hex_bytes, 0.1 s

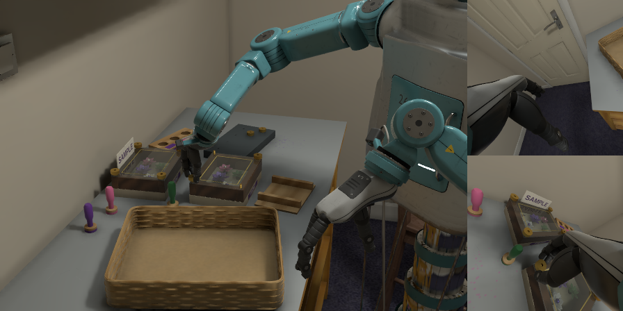R -111 683 1355, 0 100 0, -41 0 91, 24, tips 14 28 124, 24 67 125, 6 68 125. L 150 491 708, 0 100 0, 90 0 43, 96, tips 15 12 123, 21 -106 124, 4 -106 125. Base. Camera 1547, 0 42 91, 100 1 0

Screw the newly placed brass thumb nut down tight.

80080080080480A54CBA68077EF800800800800800800800800800800800800800000800800800800800800800800800800800800
